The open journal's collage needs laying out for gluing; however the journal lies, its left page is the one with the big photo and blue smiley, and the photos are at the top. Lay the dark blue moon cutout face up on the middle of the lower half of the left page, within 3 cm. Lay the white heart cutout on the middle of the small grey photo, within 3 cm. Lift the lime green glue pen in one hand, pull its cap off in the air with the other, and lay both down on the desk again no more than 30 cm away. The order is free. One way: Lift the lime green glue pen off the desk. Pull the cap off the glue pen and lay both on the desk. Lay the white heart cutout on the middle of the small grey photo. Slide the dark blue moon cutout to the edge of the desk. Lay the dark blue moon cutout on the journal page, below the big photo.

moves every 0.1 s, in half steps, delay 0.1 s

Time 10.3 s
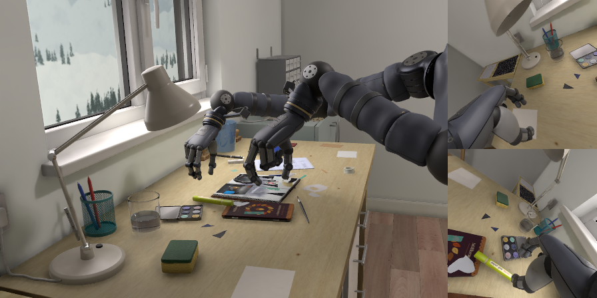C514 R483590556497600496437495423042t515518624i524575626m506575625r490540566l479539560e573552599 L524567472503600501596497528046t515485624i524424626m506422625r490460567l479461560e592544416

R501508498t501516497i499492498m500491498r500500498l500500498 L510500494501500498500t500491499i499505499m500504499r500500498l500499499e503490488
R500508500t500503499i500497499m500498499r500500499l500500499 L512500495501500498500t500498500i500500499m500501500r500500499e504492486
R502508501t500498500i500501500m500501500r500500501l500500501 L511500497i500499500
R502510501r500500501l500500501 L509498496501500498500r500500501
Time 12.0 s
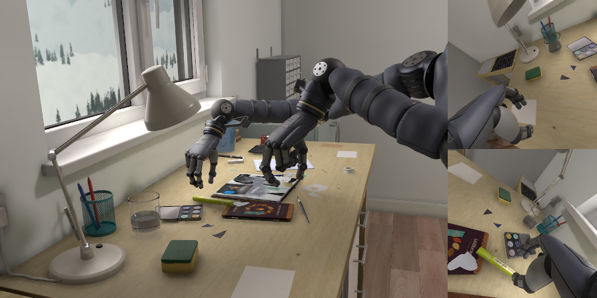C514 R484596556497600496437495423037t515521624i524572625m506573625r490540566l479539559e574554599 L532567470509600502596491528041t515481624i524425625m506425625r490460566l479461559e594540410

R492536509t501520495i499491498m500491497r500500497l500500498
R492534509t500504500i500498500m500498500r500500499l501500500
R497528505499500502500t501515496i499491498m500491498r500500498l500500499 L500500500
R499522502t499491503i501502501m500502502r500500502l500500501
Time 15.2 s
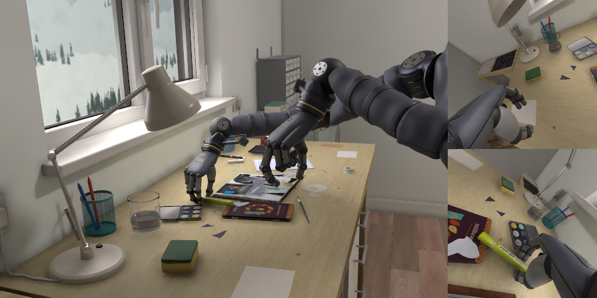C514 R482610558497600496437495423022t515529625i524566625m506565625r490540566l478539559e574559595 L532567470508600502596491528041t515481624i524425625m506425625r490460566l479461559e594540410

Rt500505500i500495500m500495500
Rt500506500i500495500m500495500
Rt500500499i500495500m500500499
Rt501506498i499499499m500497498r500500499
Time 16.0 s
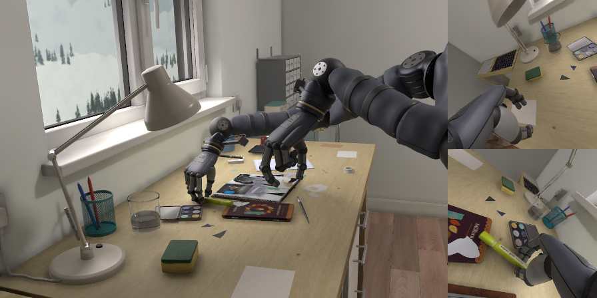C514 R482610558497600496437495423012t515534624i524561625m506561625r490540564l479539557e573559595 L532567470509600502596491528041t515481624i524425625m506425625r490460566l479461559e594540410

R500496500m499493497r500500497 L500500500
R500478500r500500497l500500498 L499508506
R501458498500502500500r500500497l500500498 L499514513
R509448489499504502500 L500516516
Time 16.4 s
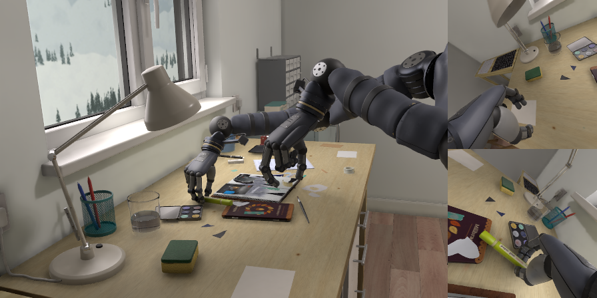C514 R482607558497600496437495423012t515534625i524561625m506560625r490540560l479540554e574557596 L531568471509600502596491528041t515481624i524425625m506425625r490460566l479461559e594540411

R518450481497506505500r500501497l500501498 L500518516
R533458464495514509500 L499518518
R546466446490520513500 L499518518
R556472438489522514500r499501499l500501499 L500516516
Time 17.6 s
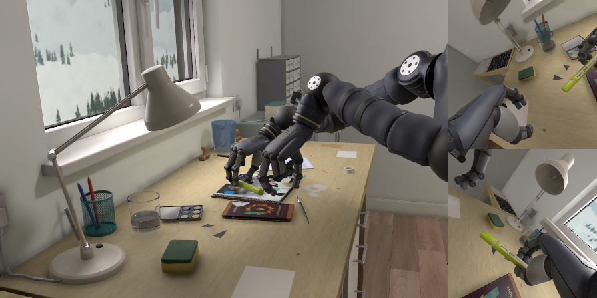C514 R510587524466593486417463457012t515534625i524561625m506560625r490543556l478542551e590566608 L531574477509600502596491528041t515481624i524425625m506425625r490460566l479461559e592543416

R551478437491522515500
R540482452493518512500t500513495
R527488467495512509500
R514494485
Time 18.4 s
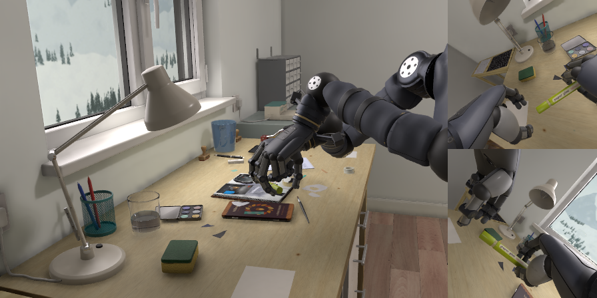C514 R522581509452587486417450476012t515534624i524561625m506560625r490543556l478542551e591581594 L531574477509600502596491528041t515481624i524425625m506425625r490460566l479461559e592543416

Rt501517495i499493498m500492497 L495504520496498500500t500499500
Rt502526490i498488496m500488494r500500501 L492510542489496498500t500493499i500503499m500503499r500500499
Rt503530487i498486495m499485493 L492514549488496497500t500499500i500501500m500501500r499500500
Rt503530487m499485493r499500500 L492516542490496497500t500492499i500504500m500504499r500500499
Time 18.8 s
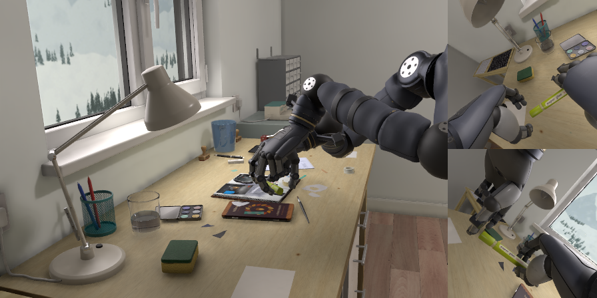C514 R522581510452587486417450476010t514535624i524560625m506560625r490543557l478542551e591581594 L529576484510599496595492530036t515477624i524427625m506427625r490460566l479461559e589542424

Rr500500499 L494518526t500502500i500500501m500500501r500500501
L498518515
L500512507i500499500
hold
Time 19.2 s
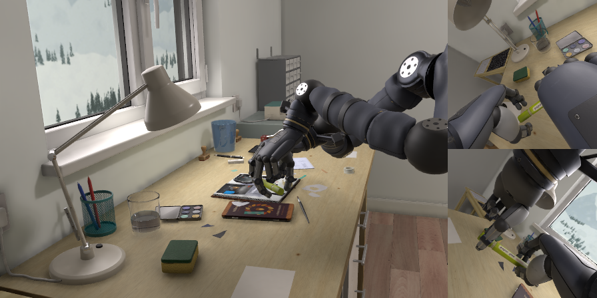C514 R522581509452587486417450476010t514535624i524560625m506560625r490543556l478542551e591581594 L529580488511599495595491531037t515479624i524427626m506427626r490460567l479460559e588543430

hold
Lt500497501i500505500m500505500r500500499
L501500498t500496500m500506499
Lt500495500i500505500m500506499
Lt500495500i500506500m500506500
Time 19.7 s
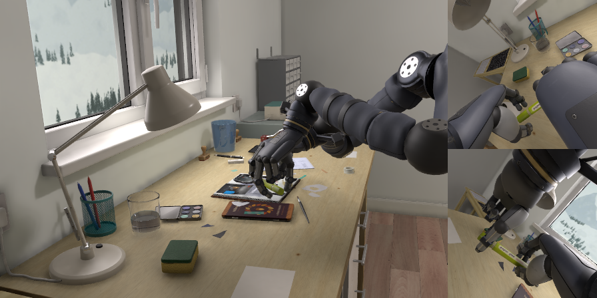C514 R522581509452587486417450476010t514535624i524560625m506560625r490543556l478542551e591581594 L529580488511599495595491531030t515476624i524432626m506432625r490460566l479460559e588543429

Lt500496500i500505500
Lt500496500i500506500m500505500
Lt500496500i500506500m500505500
Lt500496500i500506500m500505500
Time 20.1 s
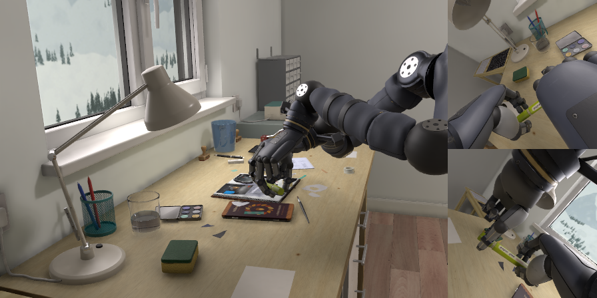C514 R522581509452587486417450476010t514535624i524560625m506560625r490543556l478542551e591581594 L529580488511599495595491531020t515472624i524437626m506437625r490460566l479460559e588543429

Lt500496500i500506500m500505500
Lt499500500i500501500m500506500
Lt500492498i499505498m500503498
Rt505531487i497486495 Lt502480493i498510496m500507495r500500498l500500498
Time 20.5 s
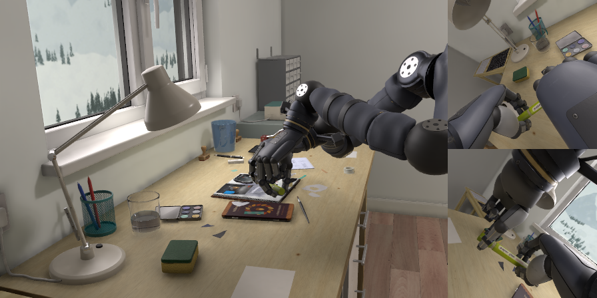C514 R522581509452587486417450476010t514535624i524559625m506560625r490543556l478542551e591581594 L529580488511599495595491531014t515471625i524441626m506443626r490460566l479460559e588543429

Lt503469487i497514494m499511493r500500497
Lt503469487i497515494m499513494r500500497l501500497
Li497516494m499513494r500500497
Lr500500497l501499498
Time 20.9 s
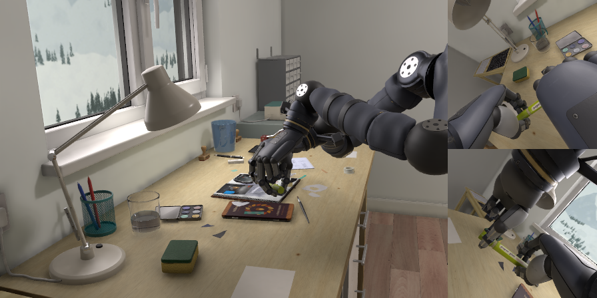C514 R522581509452587486417450476010t515535624i524560625m506561625r490543556l478542551e591581594 L529580488511599495595491531009t515467624i523443625m506443625r490460563l479460556e588543429

Lr500500497l500500498
Lr500500497l500500498
hold
Lr500499497l500499498
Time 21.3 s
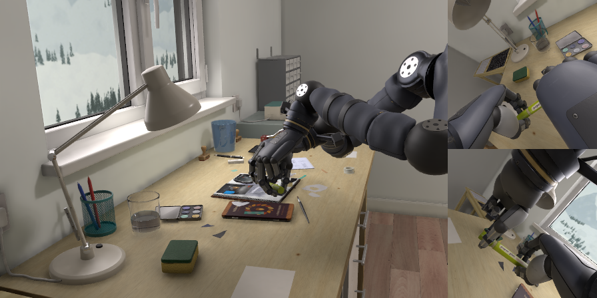C514 R522581509452587486417450476010t515535625i524560625m506561625r490543556l478542551e591581594 L529580488511599495595492531009t515467624i524443626m506443625r490460559l479460554e588543429

hold
hold
Li497516493r499499499l500499499
hold
hold
Lr500498499l500500499
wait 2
R498500503 L502498497
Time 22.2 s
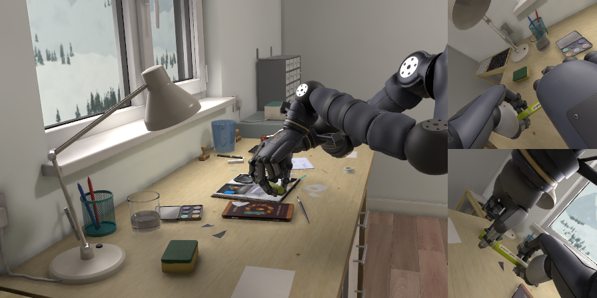C514 R522581509452587486417450476010t515535625i524560625m506561625r490543556l478542551e591581594 L529580488511599495595491532009t515467624i525443626m506443625r490457556l478458551e588543429

R498502508 L502498492
R496502511 L503500488
R495500513e499490513 L504500486
R499500506
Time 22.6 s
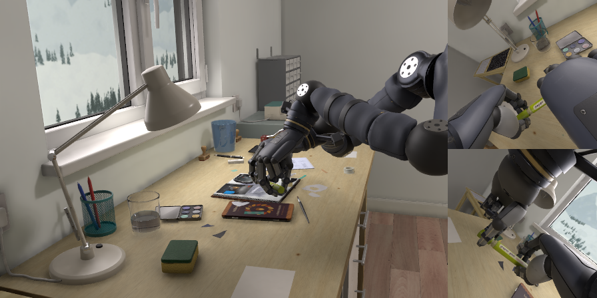C514 R521582511452587486417450476010t515535625i524560625m506560625r490543556l478542551e591580596 L529580486511599495595492531008t515466624i525444625m506443625r490457556l478458551e589544428

hold
R500500500
hold
R500500500t503527489i497486495m499487494 L501500498t504475490i496514494m500511494
R498500508t503522491i497489495m499489495 L503498490t504479493i497512495m500509496
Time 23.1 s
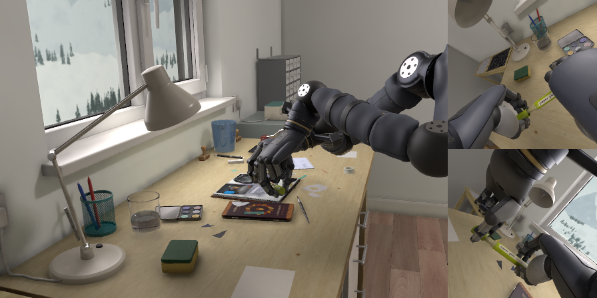C514 R521582512452587486417450476010t515535625i524560625m506560625r490543556l478542551e591579596 L529580486511599495595491531008t515467624i524444625m506443625r490457556l478458551e589544427

R495500516t502519493i498490496m500491496 L506498482t503483495i497510496m500508497e503496483
R494500518t502516494i499492497m500492497 L506498482t502485495i498509496m499506497e504496481
R496502514t502515495m500493497 L506498485t502486496i498508497m499506497e504496481
R499502509t502514496i499493498 Lt502488496e502500492
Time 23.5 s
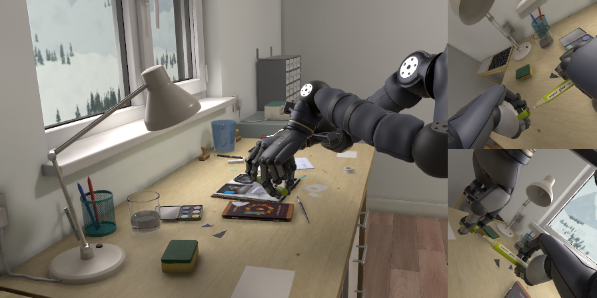C514 R520582515452587486417450476011t515534625i524560625m506560625r490543556l478542551e592578599 L530579482511599495595492531009t515467624i524443625m506442625r490457556l478458551e590543424

Rt502513496i499494498 Lt502489497i498507498m500505498
Rt501512496m500494498 L500500500t502489497
Lt502490497m500504498
R498500503501502498500t501513496 Lt501489497
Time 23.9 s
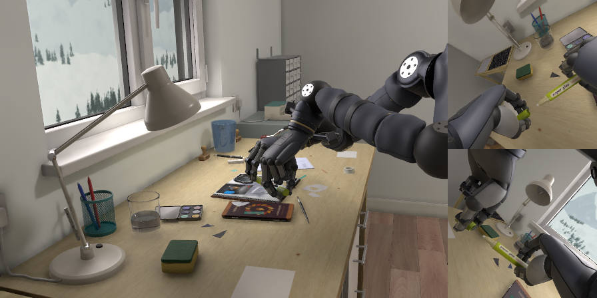C514 R520582515452587486417450476012t515534625i524560625m507560626r490543556l478542551e593577600 L531579482511599495595491531010t516468624i523443626m506443625r490457556l478458551e590543423

R487504518500506496500 Lt501488497m500505498
R475510539500512493500t502514496 Li499508497
R466514557500518488500
R460516567502522485500 L499502502500502500500
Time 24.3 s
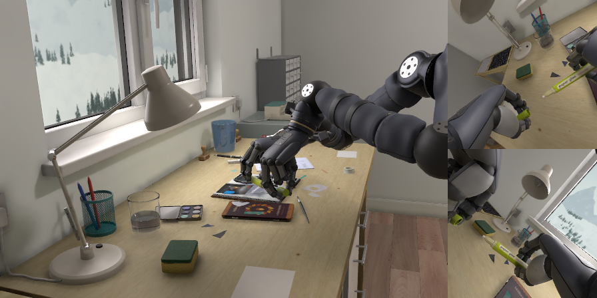C514 R515584523456589490412455484012t515534625i524560625m507561626r490543556l478542551e593576602 L531579482511599495595491531010t515468624i523443625m507442625r490457556l478458551e590543423

R456516569502522485500 L488512512501508503500
R456518569501522487500 L478524524502514504500
R456518569501524487500e492484509 L476532532504518505500
R456518569502524485500 L474534536504520505500
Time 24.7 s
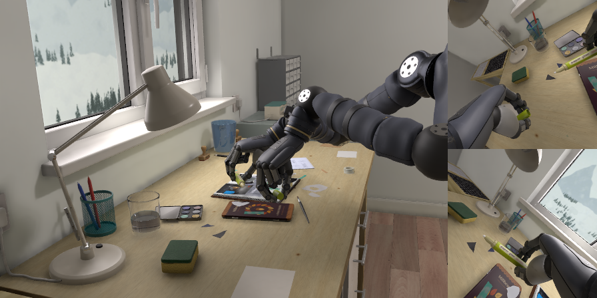C514 R507588537464593497407464497012t515534625i524560625m507561626r490543556l478542551e593574603 L527583485509599495597493524010t515468624i523443625m507442625r490457556l478458551e590544425

R456516569502522485500 L473534533504522505500
R456518569502522485500 L473534533504522505500
R456516569501522487500 L472534535504520505500e499506518
R456518569501522487500 L472534535505520508500e494488515
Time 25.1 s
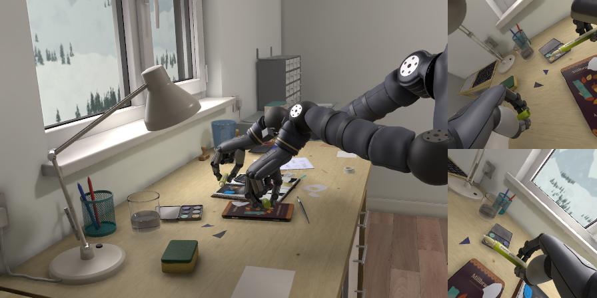C514 R496593555477597504404477515012t515534625i524560625m507561626r490543556l478542551e589570603 L520592494505600497600496506010t515468624i523443625m507442625r490457556l478458551e589548430

R455518571501522487500 L473534533505520508500e492480514
R456518569502524485500 L475534530504520505500e494488518
R456518569502524485500 L482534522505516503500e498504515
R457518568501522487500 L488530516502510504500
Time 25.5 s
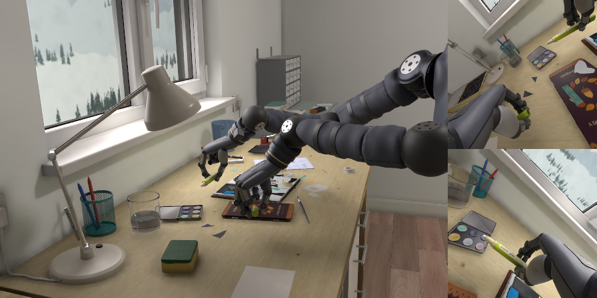C514 R488596569488599507406486530012t515534625i524560625m507561626r490543556l478542551e585568601 L515599501501600499600499493010t515468624i523443625m507442625r490457556l478458551e588545433

R463520562501520487500t501513496m499493497 L493528508501504503500
R469524552502518489500 L497526505
R479526532501512494500 L499526502
R491526515 L500526500
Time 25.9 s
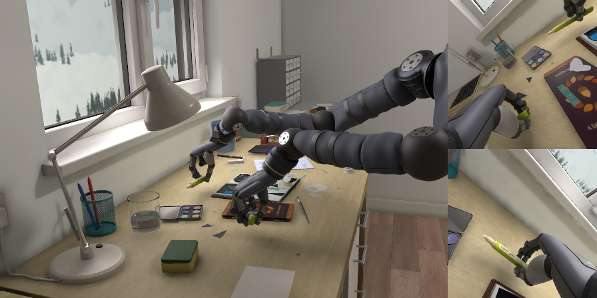C514 R480602582499600508410495544011t515534625i524560625m506560625r490543556l478542551e578566595 L514606502500600500599500490010t515468624i523443625m507442625r490457556l478458551e589549436

R497526505502500501500 L500524500
R501528503 L500522500
R500528500 L500512500
R500524500 L500504500t502487496i499506498m499505498
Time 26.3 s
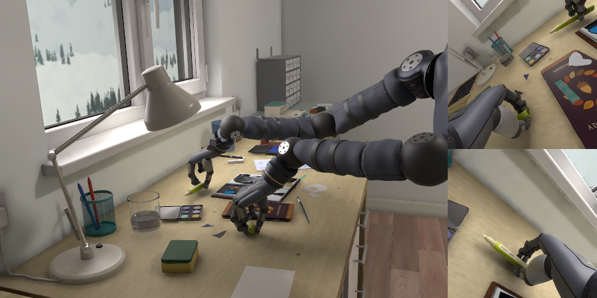C514 R480608583499600509410495544011t515534625i524560625m506560625r490543556l478542551e579567594 L514610502500600500599500490010t515468624i523443625m507442625r490457556l478458551e589551437

R500514500
R500504500
hold
hold
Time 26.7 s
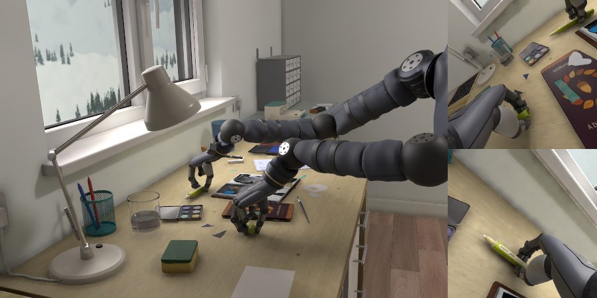C514 R480610583499600509410495544011t515534625i524560625m506560625r490543556l478542551e579568594 L514610502499600500599501490010t515467624i524443626m506442625r490457556l478458551e590551438

R500500500
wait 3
Rt500508498i499496499m500496499 Lt501493498i499504499m500503499
Rt500501500i500499500m500499500 Lt500499500i500501500m500501500
Rt500499500i500501500m500501500 Lt500501500i500499500m500499500
R500502500t500498500i500502500m500502500 Lt500502500i500497500m500497500
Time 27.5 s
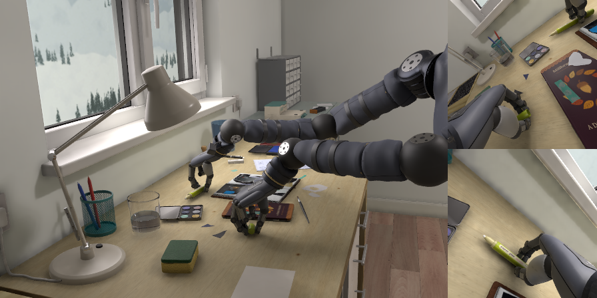C514 R480610583499600509410495544014t515533625i524561625m506561626r490543556l478542551e579568594 L514610502499600500599501490013t515469624i524442626m506442626r490457556l478458551e590551437

Rt500496500i500504500m500504500 Lt500503500i500496500m500496500
Rt500492500i500506500m500506500r500499501l500499501 Lt500506500i500491500m500493500r500501501l500501501
Rt500489499i500508500m500507499r500498504l500500503 Lt500511500i500486500m500490500r500500503
Rt500489499i500504500l500499503 Lt500511500i500486499r500501505l501502505
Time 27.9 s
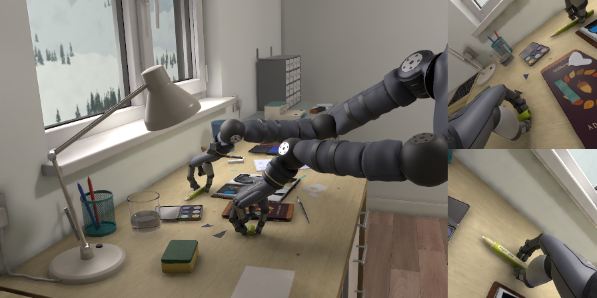C514 R480610583499600509410495544022t515529624i524567625m506566626r490542557l478541552e579568594 L514610502500600500599500490022t515473624i524436626m506436625r490457556l478459551e590551437

Rt500491500i500502500r500499507l501497504 Lt500509500i500490499r500503505l501501504
Rl501498505 Lt500506500i500497500r500502506
Rr500500504 Lt500501500i500499500r500501505l501500505
Rt501498500r500500502l500501503 Lt500496500i500504500r500500504
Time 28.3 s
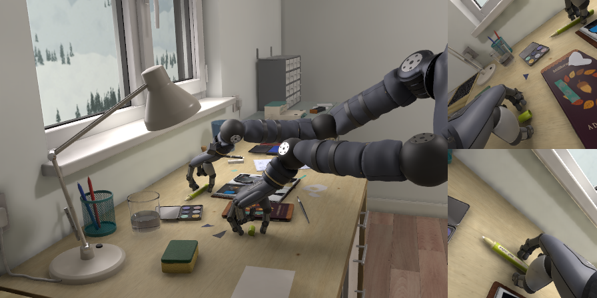C514 R480610583499600509410495544034t515521624i524570625m506570625r490541564l479539558e579568594 L514610502500600500599500490041t515483624i523425625m506430625r490460564l479460556e590551438

Rr500500502l500500502 Lt500494500i500504500
Rt501500500
R500496500t501501501 L500494500t501500500i500499500
R500482500 L500476500t500502500m500499500
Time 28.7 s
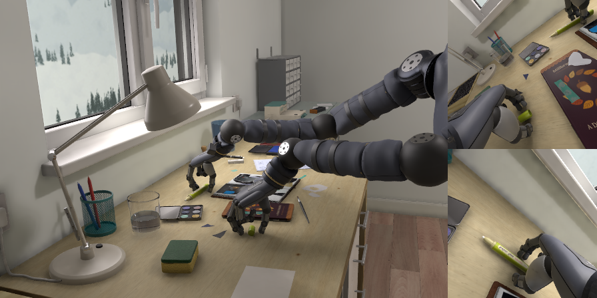C514 R480610583499600509410495544034t515520624i524570625m506570625r490540566l479539560e579568594 L514610502500600500599500490035t515479624i523428625m506429625r490460566l479461560e590551438

R500464500t500502500 L501460498t500502500m500497500
R500452500t500503500 L501450498m500497500
R500454500 L501450498
R500462500 L500458500m500499500
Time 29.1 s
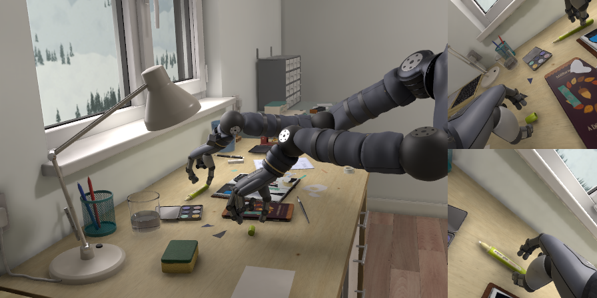C514 R480601583498600509410495544032t515523624i524570625m506570625r490541566l479539560e578566595 L514600502499600500599501490039t515481624i524426625m506426625r490460566l479461560e588547435

R500474500 L500470500
R501488498
R501496498 L500496500
hold
